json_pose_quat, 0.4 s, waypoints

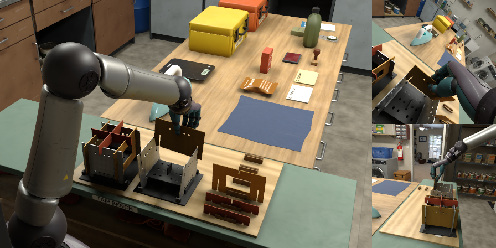R 578 -37 180, 7 7 -99, 97 25 9, 0, tips 16 39 124, 23 52 125, 4 50 125, -12 48 122, -28 49 109. Base. Camera -379 -576 886, 75 40 -53, 49 -87 2
{"arm": {"position": [0.578, -0.037, 0.180], "rotation": [0.006, 0.612, 0.789, 0.052], "gripper": 0.000, "thumb": [0.016, 0.039, 0.124], "index": [0.023, 0.052, 0.125], "middle": [0.004, 0.050, 0.125], "ring": [-0.012, 0.048, 0.122], "little": [-0.028, 0.049, 0.109]}, "base": [0.000, 0.000, 0.000]}

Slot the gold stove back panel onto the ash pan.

{"arm": {"position": [0.577, -0.039, 0.169], "rotation": [0.003, 0.612, 0.789, 0.054], "thumb": [0.016, 0.059, 0.116], "index": [0.020, 0.038, 0.119], "middle": [0.005, 0.047, 0.124], "ring": [-0.012, 0.045, 0.120], "little": [-0.028, 0.050, 0.109]}}
